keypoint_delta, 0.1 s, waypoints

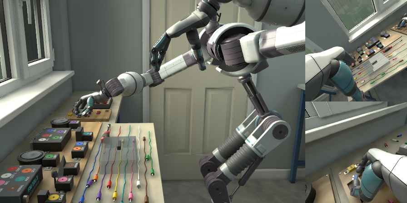R -400 469 1510, -47 73 -50, -71 3 71, 11, tips 24 36 133, 26 80 135, 8 54 93. L 85 118 921, 0 100 0, 100 0 -1, 119, tips 22 14 152, 30 -130 154, 6 -130 154. Base. Camera 487, 0 25 97, 100 0 0

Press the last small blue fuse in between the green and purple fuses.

R500501500495500506505500495t500505500i501495500m500500500 L500500501500500500500499499 B500500500
